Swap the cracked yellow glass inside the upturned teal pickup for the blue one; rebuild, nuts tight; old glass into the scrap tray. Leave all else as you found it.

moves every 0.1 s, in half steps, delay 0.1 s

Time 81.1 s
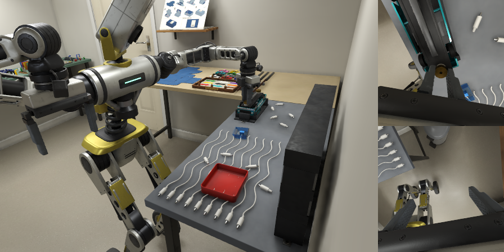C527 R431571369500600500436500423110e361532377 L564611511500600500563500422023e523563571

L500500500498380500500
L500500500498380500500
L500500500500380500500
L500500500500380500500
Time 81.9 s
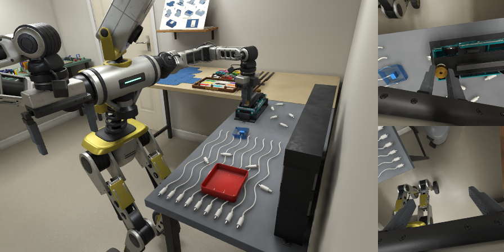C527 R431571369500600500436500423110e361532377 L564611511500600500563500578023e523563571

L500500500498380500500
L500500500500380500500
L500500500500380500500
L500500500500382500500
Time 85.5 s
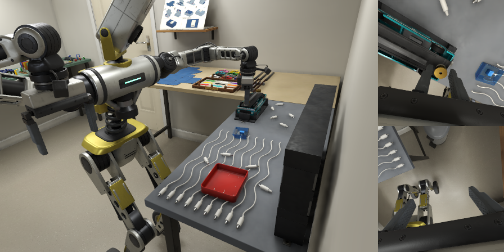C527 R431571369500600500436500423110e361532377 L564611511500600500454500411033e523563571

L500500500500520500500
L500502500500432500500
L500500500500388500500
L500500500500380500500
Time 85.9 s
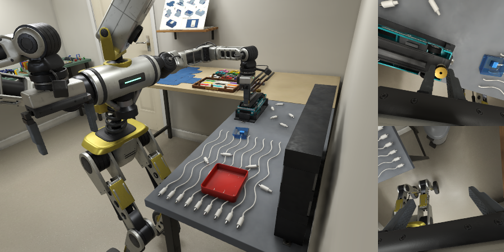C527 R431571369500600500436500423110e361532377 L564611511500600500479500402023e523563571

L500500500500380500500
L500500500500380500500
L500500500498380500500
L500502500498380500500
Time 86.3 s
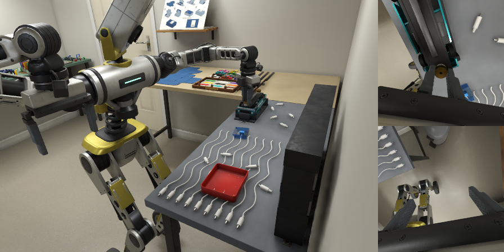C527 R431571369500600500436500423110e361532377 L564611511500600500563500422023e523563571

L500502498500380500500
L500500498500380500500
L500500498498382500500
L500500498498380500500
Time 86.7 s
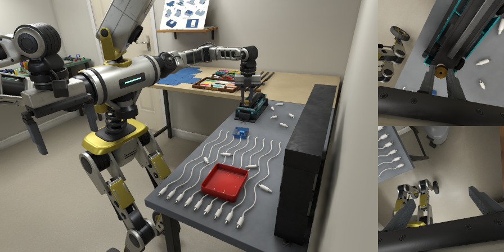C527 R431571369500600500437500423110e361532377 L564611511500600500600500500023e523563571

L500500498500380500500
L500500498500380500500
L502500498498380500500
L502500500498380500500
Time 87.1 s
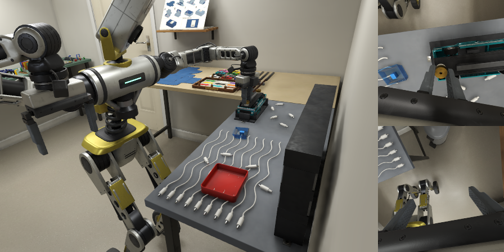C527 R431571369500600500436500423110e361532377 L564611511500600500563500578023e523563571

L500502500500380500500
L500502500500380500500
L500500500500382500500
L500500500500382500500
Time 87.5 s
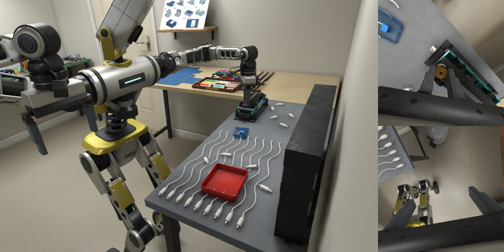C527 R431571369500600500436500423110e361532377 L564611511500600500479500598023e523563571

L500500500500380500500
L500500500500380500500
L500500500500380500500
L500500500500380500500
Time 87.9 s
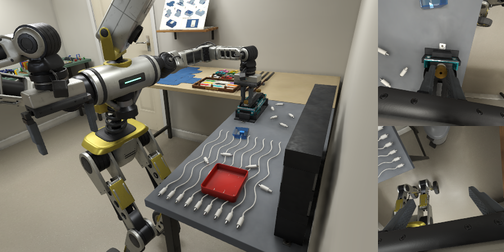C527 R431571369500600500436500423110e361532377 L564611511500600500411500545023e523563571

L500500500500380500500
L500500500500388500500
L500496500500430500500
L500490500
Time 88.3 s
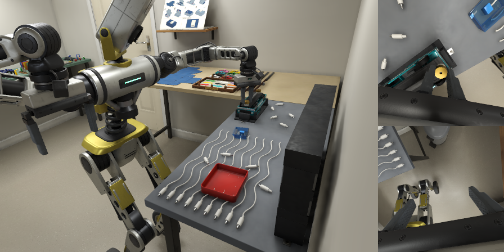C527 R431571369500600500436500423110e361532377 L564611511500600500404501473023e523563571

L500492500500496500500
hold
hold
L502490500500518500500
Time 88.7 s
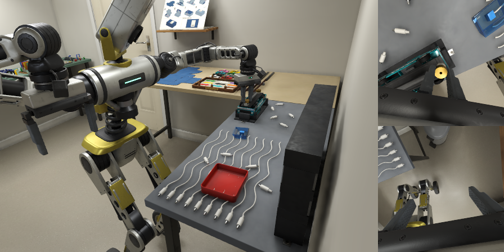C527 R431571369500600500436500423110e361532377 L564610511501600500404501471023e523563570

L506482496500538500500
L514482486500558500500
L525490477500576500500
L535500467500590500500
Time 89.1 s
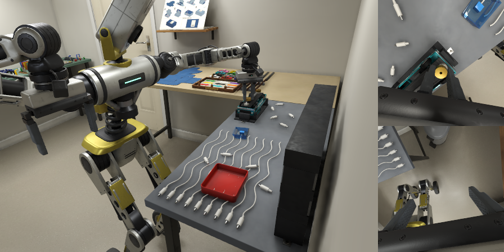C527 R431571369500600500436500423110e361532377 L567606509500600500401500512023e527570566

L543510461500598500500e537536447
L545520459500600500500e533516451
L543524459500602498500e527512455
L539532461500602498500
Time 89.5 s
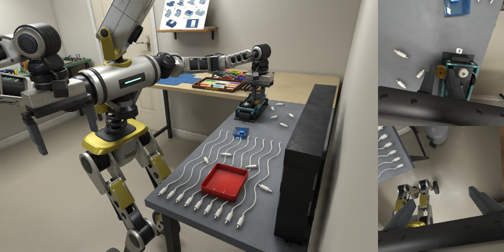C527 R431571369500600500437500423110e361532377 L576610500500600500435500576023e535577555

L539536465500602498500
L539540465500602498500
L537540465500602498500
L531542471500602500500
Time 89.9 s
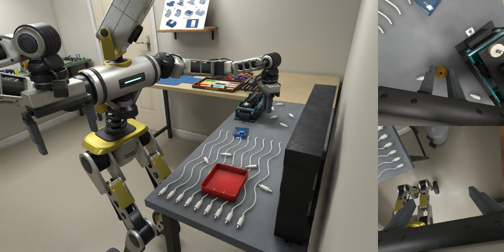C527 R431571369500600500436500423110e361531377 L585618492500600500505500600023e539580545

L525546477500600500500
L518546484500590498500
L512542490500578498500
L506532496500558500500
